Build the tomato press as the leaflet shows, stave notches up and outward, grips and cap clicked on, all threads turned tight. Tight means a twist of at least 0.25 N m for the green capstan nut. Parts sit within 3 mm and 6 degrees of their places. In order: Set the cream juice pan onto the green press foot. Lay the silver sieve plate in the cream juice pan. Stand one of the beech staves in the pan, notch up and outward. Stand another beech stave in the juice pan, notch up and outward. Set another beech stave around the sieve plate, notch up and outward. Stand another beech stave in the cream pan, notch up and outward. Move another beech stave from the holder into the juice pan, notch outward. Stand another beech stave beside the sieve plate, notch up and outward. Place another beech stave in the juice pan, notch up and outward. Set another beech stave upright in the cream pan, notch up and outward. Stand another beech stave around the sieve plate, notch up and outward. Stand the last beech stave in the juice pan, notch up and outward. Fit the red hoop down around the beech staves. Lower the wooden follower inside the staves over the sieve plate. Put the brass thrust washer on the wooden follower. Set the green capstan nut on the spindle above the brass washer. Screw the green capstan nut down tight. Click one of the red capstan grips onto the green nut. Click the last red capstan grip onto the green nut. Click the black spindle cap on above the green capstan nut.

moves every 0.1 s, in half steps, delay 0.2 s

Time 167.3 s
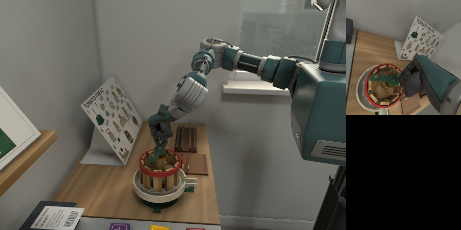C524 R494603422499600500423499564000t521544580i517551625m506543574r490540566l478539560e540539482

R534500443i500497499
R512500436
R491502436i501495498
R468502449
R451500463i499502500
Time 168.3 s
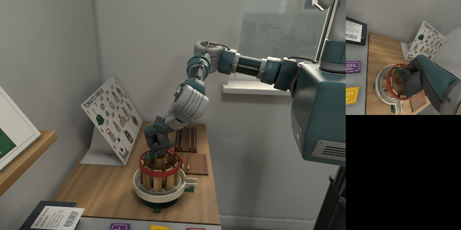C524 R486603407500600500423500563000t521544580i518545623m506543574r490540566l478539560e533540468

R510500561
R533500553
R552500537i500499500e526492543
R563500515
R565500490
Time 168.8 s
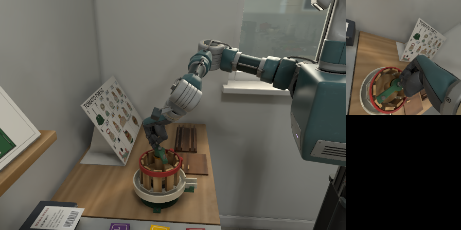C524 R489604421499600500423499564000t521544580i518545623m506543574r490540566l478539560e539540481

R556502465i501496498
R540502449
R520502441
R501500441
R486500451e478500457
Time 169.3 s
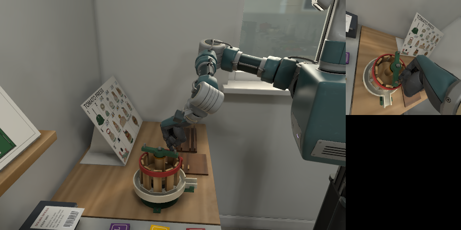C524 R501604413499600500423499563000t521544580i519542622m506543574r490540566l478539560e536541476

R478500464i500499499e485498467
R476500475i500499499e489498473
R479500483i500499500
R481498489
R483500492i500499500
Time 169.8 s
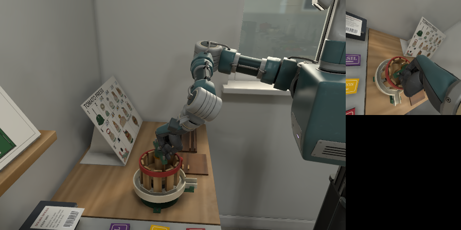C524 R496604405500600500423500563000t521544580i519540621m506543574r490540566l478539560e532541468

R487500495
hold
Ri500501500
Ri499502501
Ri499504502
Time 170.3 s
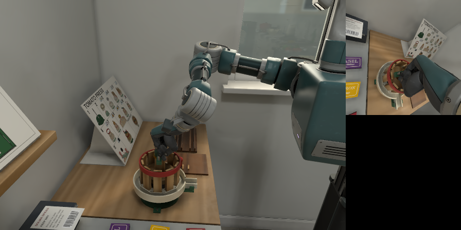C524 R493604404500600500423500563000t521544580i519537620m506543574r490540566l478539560e532541467

R495498496
R486498497
R484498498i499505502
hold
R492498498i498507503
Ri498508504
